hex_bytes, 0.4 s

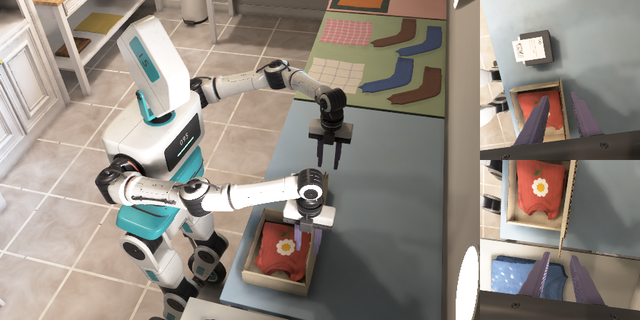R 112 1136 816, 0 100 0, 95 0 -30, 39. L 212 1134 1141, 0 100 0, 96 0 -30, 41. Base. Camera 1452, -5 69 72, 100 7 0

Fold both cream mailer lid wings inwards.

80180087C800800800B2F7FF7FE87D8087FF7F7B4D800800800
